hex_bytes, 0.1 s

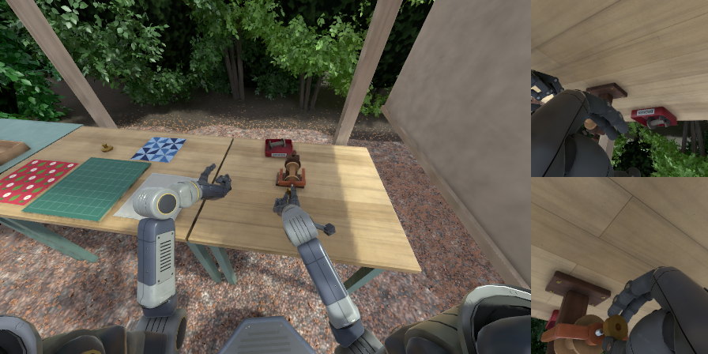R 94 513 423, 12 0 99, -27 96 4, 19, tips 15 29 124, 23 63 125, 6 64 125, -10 43 56, -22 42 51. L -156 412 426, 13 0 99, -54 -84 7, 40, tips 15 -19 125, 23 -74 126, 6 -74 125, -10 -40 66, -21 -39 59. Base. Camera 637, 0 71 70, 100 0 0

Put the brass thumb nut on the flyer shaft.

8008008007F4804595F3A800800800800800800800800800800800800800800800800800800800800800945800800800800800800800800800800800800800800800800800800
